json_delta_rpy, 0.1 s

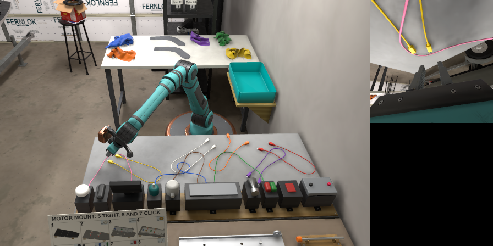R 762 -465 87, -19 -53 -82, 94 -35 0, 32. Camera 1807 1 1209, -76 -6 -65, -9 100 1

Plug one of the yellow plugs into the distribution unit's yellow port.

{"arm": {"position": {"x": -0.3, "y": -1.3, "z": -13.2}}}
